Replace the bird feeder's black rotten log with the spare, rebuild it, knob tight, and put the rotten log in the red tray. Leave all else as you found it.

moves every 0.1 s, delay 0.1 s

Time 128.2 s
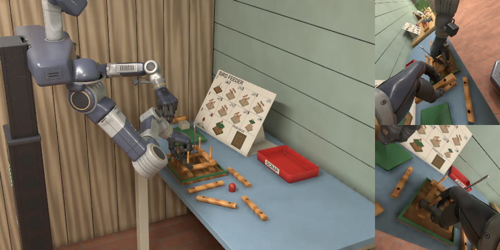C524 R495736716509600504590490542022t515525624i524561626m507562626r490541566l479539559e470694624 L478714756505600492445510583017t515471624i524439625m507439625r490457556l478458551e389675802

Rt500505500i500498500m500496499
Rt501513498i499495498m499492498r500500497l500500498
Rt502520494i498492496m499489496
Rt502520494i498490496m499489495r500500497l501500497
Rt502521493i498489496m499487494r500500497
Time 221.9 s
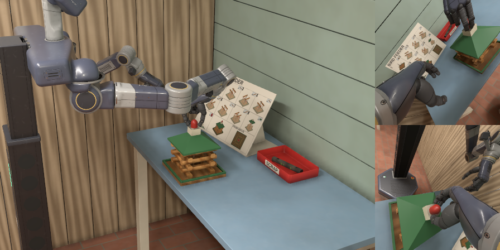C524 R508699715500600500406500535029t515525624i524569625m507569625r490540566l479539560e492647646 L466696763500600500400500493060t515491624i524416626m506415626r490460566l479461559e381683798

Rt500503500i500497500m500496500
R499499498i500497500m500496500
Rt500498500i500497500m500501500
Ri500497500m500501500
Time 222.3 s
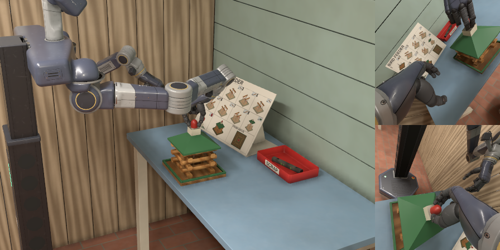C524 R508699714500600500406500534024t514527624i524566625m506566625r490540566l479539560e492647646 L465696763500600500400500493060t515491624i524416626m506415626r490460566l479461559e381683798

Ri500497500
Ri500496500
R500500499500502500500t501505500i500499500m500498500
R500500499500515500500t502514497i499495499m500493498r500500498l500500498
R499500499500531500500t502523493i498491497m499489496r500500497
R499499498500543500500i498490496l501500497e498502452
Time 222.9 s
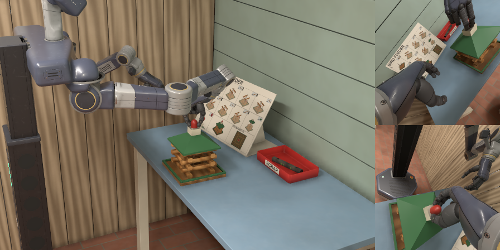C524 R508699715501600499413501549021t515529624i524564625m507565625r490540565l479539559e492648638 L465696763500600500400500493060t515491624i524416626m506415626r490460566l479461559e381683798

R498499498500549500500t503522493i498489496m499490496r500500497
R498499499500551500500r500500497l501500498e492495453
R498498499501550499500l500500498e491484460
R498498499501545499500r500500497l500500498e492469472
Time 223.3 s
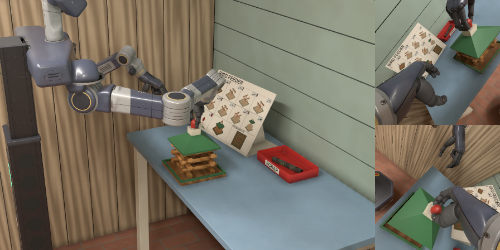C524 R508699714500600499468501595019t514530624i523564625m505564625r491540562l480539556e490645618 L466696763500600500400500493060t515491624i524416626m506415626r490460566l479461559e381683798

R498499499501539500500
R499499499501535500500t504520493i498488496r500500497l500500498e495459497
R499499499500533499500
R498499499500531499500e497467512
